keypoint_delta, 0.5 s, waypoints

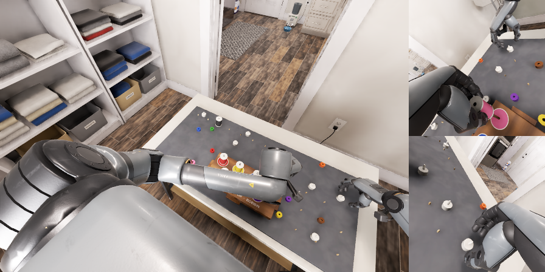R 544 662 216, 0 100 0, -7 0 100, 40, tips 17 18 124, 26 75 125, 6 75 125, -13 41 67. L 276 583 256, 1 100 1, -84 1 -55, 24, tips 16 -25 124, 25 -66 125, 6 -66 124, -14 -42 56. Camera 724, 0 80 61, 100 0 0

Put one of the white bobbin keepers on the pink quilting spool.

R499509505501500504501500495t500501500i500499500m500499500r500499500 L499506500512500509487500493t501489497i499507498m500503499r500500500
